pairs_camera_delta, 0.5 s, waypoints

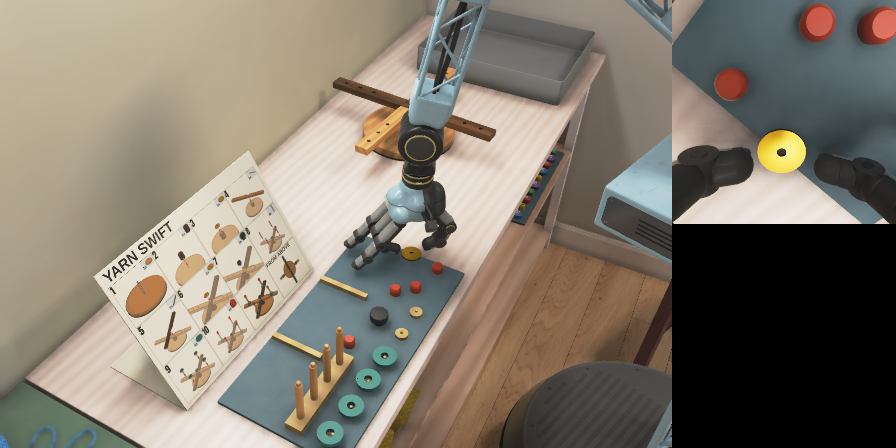R 154 51 1441, 0 76 65, -98 12 -13, 44, tips 0 -35 158, 30 118 163, 0 33 160, -30 122 160. Base. Camera 1006, -1 -76 -65

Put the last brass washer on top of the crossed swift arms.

position x=+1 y=+11 z=+10 rotation rx=+0.1 ry=+0.0 rz=+0.0 grip=-14 thumb thumb_x=+0 thumb_y=+7 thumb_z=+0 index index_x=+0 index_y=+7 index_z=-6 middle middle_x=+0 middle_y=-7 middle_z=+0 ring ring_x=+0 ring_y=+3 ring_z=-3 | base forward=+0 left=+0 turn_left=+0.0
